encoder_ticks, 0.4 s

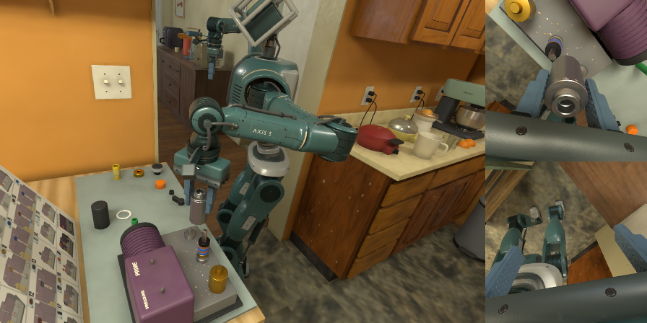R joints -1 123 35 136 -44 86 -125, 252 -243 346, 0 0 -100, 0 -100 0, 110. L joints 90 121 -81 110 94 -98 56, 198 577 220, 1 -1 -100, 91 -40 1, 42. Torso joints 464. Base. Camera 157 1067 604, -8 -88 -47, -99 1 13
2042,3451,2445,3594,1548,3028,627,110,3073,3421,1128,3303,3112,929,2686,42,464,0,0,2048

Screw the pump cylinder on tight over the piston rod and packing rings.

2042,3450,2445,3594,1547,3028,627,110,3068,3450,1136,3287,3108,926,2662,31,465,0,0,2048
